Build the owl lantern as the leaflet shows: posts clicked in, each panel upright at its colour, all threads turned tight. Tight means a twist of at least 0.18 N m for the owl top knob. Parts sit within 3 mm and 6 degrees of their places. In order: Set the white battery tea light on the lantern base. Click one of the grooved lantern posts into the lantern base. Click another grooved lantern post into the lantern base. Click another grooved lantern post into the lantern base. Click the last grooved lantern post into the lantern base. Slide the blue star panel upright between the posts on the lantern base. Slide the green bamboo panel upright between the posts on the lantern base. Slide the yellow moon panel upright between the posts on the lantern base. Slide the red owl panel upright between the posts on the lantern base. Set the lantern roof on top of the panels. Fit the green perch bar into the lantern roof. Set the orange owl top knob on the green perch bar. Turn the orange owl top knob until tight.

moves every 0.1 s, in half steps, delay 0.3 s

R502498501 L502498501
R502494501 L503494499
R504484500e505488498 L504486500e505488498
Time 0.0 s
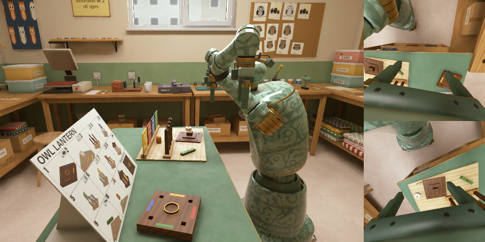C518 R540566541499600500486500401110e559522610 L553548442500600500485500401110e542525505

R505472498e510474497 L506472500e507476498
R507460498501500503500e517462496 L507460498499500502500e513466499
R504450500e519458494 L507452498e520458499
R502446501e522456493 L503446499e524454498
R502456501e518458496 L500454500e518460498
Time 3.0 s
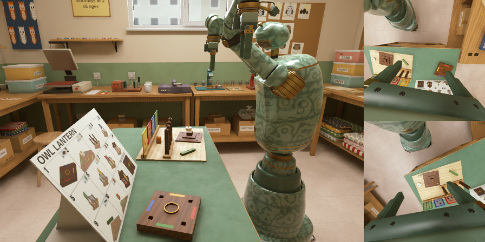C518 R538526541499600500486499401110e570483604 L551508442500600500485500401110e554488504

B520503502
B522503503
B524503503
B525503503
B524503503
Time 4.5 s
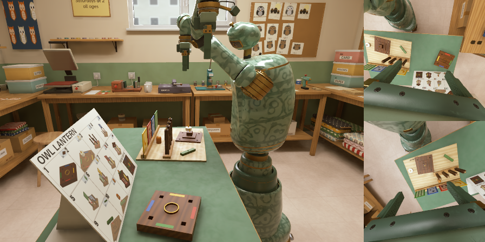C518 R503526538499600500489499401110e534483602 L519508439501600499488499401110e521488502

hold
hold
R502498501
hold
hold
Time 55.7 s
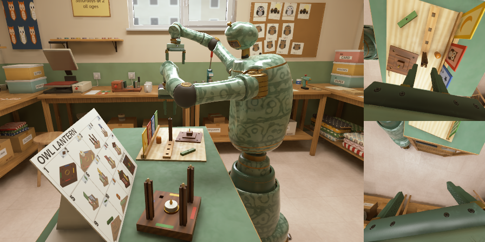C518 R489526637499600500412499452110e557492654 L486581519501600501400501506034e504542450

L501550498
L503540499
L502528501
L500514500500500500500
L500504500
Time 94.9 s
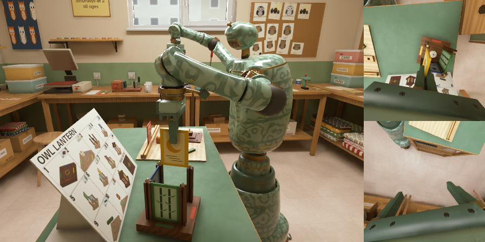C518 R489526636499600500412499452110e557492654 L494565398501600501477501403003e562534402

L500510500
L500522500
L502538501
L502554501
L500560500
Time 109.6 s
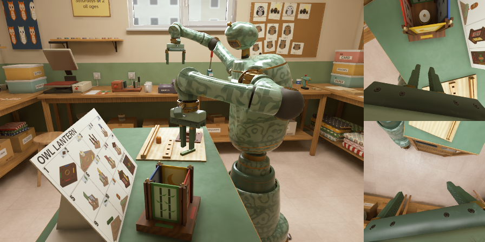C518 R489526636499600500412499452110e557491654 L505580427500600499421501561048e571536401

L507518622503536499500
L507518622502536501500
L506518622502534501500e398488539
L506518622503534499500
L508518621503534499500
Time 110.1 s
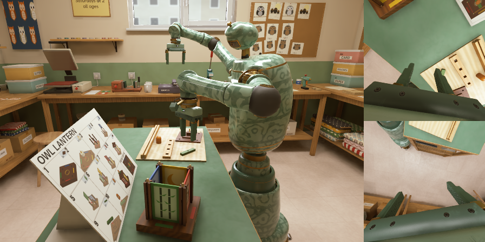C518 R489526636499600500412499452110e557491654 L507586459501600499445501584052e550535405

L510520621503534499500
L508518621503534499500
L507518622503534499500
L507518622502534501500
L508518621502534501500e426504617
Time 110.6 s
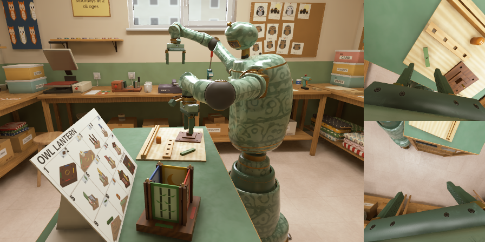C518 R489526636499600500412499452110e557492654 L509591492501600499474501597052e521534424

L508518621503534499500
L508518610503530499500
L507518590502526501500
L506522564502518501500
L504528536502510501500
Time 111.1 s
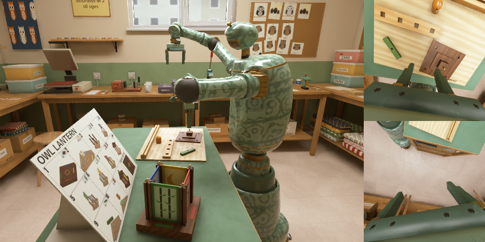C518 R489526637499600500412499452110e557491654 L511596524502600499505501600052e502536455

L501524513
hold
L502502501
hold
hold
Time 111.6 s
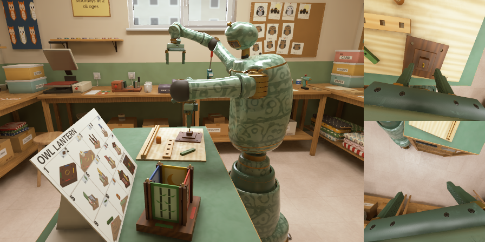C518 R489526636499600500412499452110e557491654 L512602536502600500517500599052e499539465

L501512496
L503526493500502500500
L504540495
L503548499
L501542498
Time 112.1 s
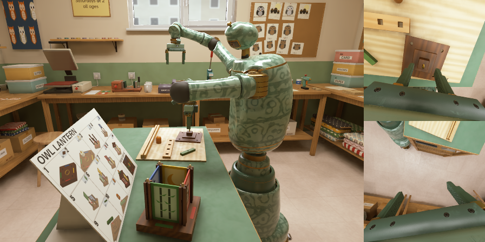C518 R489526637499600500412499452110e557492654 L512605535502600500517500599052e500541464

L501530498
L500516500
hold
hold
L503500499500500500460
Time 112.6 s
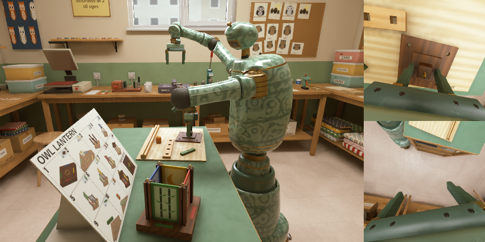C518 R489526636499600500412499452110e557492654 L512614535502600500517500598052e500547464

L503500499500500500460
L501500498500500500462
hold
hold
hold
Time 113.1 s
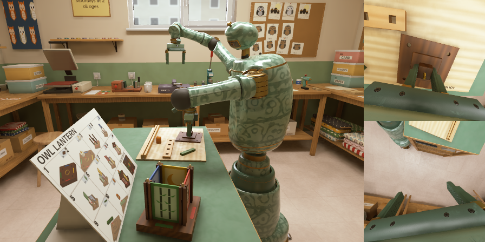C518 R489526637499600500412499452110e557492654 L512614535502600500518500598031e500547464

L501482498
L500462494
L497440473
L494426447
L490438417
L487456393
L485466381500502500500
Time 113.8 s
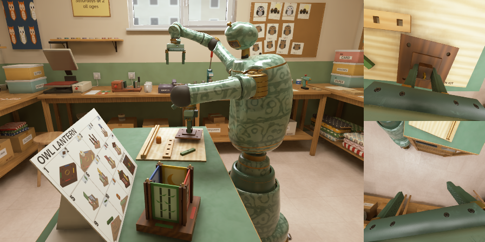C518 R489526637499600499412499452110e557492654 L512605531501600500518499598031e501539457

L484470377
L484470377
L486470377
L486470377498502499500
L484470377
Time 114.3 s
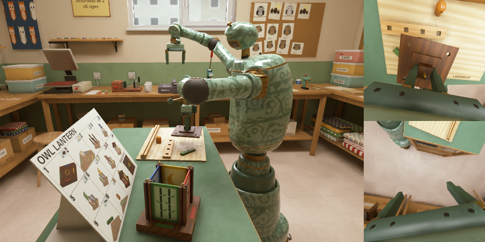C518 R489526636499600499412499452110e557492654 L507594501501600501519499598031e519532426

L484468377
L485470375498502499500
L485470375
L484470377
L484470377
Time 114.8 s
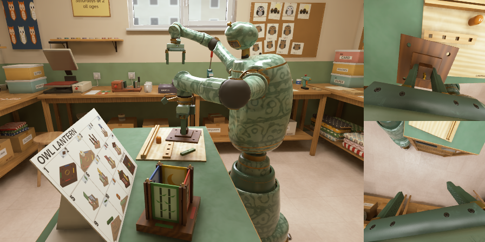C518 R489526636499600499412499452110e557492654 L503585468501600502520498598031e547532407

L483470374497502501500
L485470375
L484470377
L484470377
L485470375498502499500
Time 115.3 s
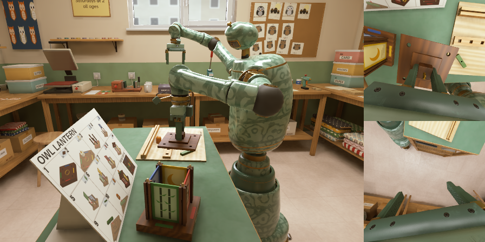C518 R489526636499600500412499452110e557492654 L498577434501600502522498598031e563535402

L484472377
L484474383
L489490400
L492510420
L494526453
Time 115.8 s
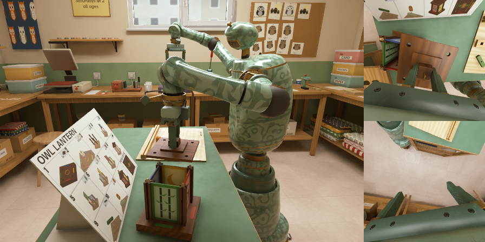C518 R489526636499600500412499452110e557492654 L493569398501600502523498597031e562534402

L496532482
L500520494498502499500
hold
L500498500
hold
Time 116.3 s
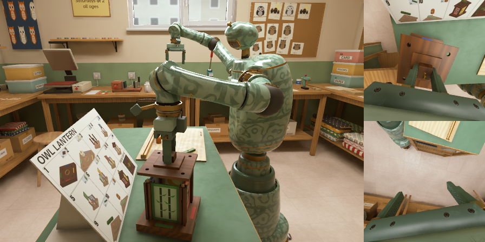C518 R489526636499600500412499452110e557492654 L491575386501600501523499597031e560534402

L500500500
L502506501
L503512499
L503514499
L500512500
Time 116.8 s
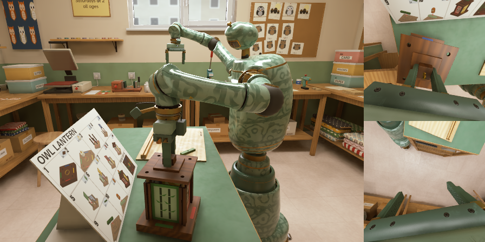C518 R489526636499600500412499452110e557492654 L491576386501600501524499597031e560534402

L499512502
L502510501
L502510501
L502508501499500502500
L502504501
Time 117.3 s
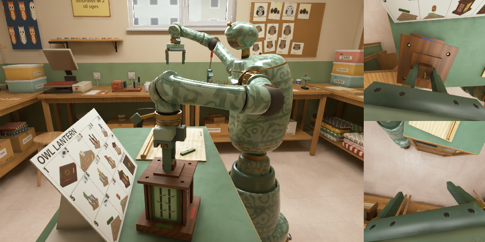C518 R489526636499600500412499452110e557492654 L491579386501600501523499597031e561535402

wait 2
L501502498
L501502498500500500521
hold
L501502498
hold
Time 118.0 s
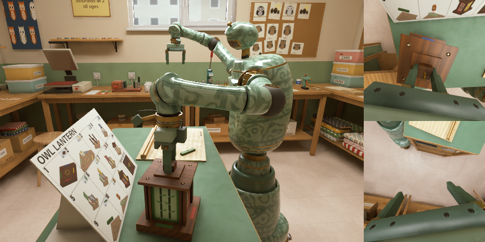C518 R489526637499600500412499452110e557492654 L491580386500600501523499597036e561535402

L501498498
L501486498
L501468503
L503440514500502500500
L506424530500506500500
L510446564500512500500
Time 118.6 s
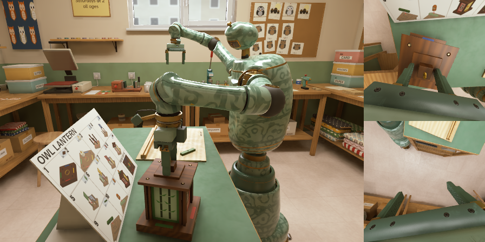C518 R489526636499600500412499452110e557492654 L491578386500600501523499597052e561535402

L516482594500516500500
L518514605501518498500
L519534608501520498500
L519542610500520500500
L519542610502518501540
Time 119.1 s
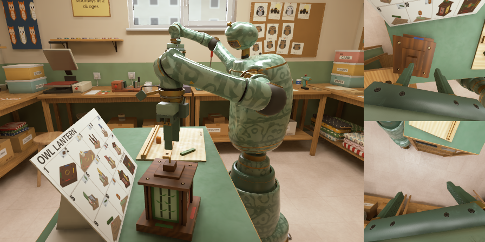C518 R489526636499600500412499452110e557491654 L494567405500600500535500594052e563534402

L520540612503520499540
L520542612503520499540
L518542611503518499516
L518542611503520499500
L521542610503520499500
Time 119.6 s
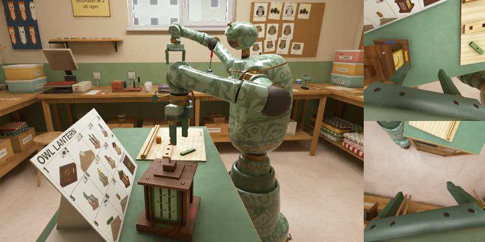C518 R489526636499600500412499452110e557491654 L499578432501600499550500587094e563535402

L521542610503520499500e439496515
L518542611503520499500
L519540610502518501500
L520546606502518501500
L517552598503518499500
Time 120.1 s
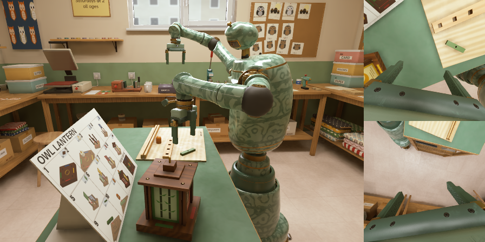C518 R489526636499600500412499452110e557491654 L504589461501600499565500576104e547535406

L513566573503514499500
L510574547502508501500
L506562524
L503542510
L503520503
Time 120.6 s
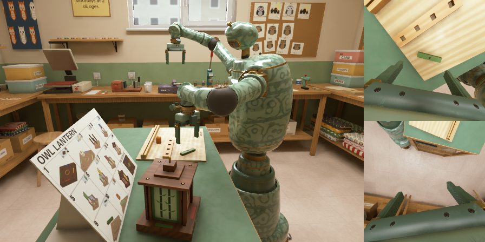C518 R489526637499600500412499452110e557491654 L508604485502600499575499566104e528541417

L502506501
hold
hold
L500510500
L500524500
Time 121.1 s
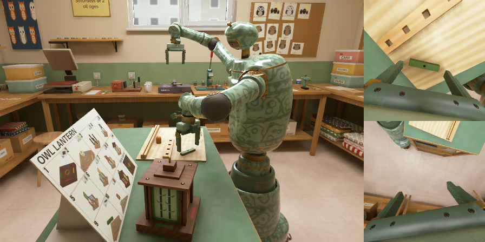C518 R489526636499600500412499452110e557491654 L509612488501600500576499565104e527544419

L500528500e497506503
L499526502502502501500
L499514502
hold
L501500498
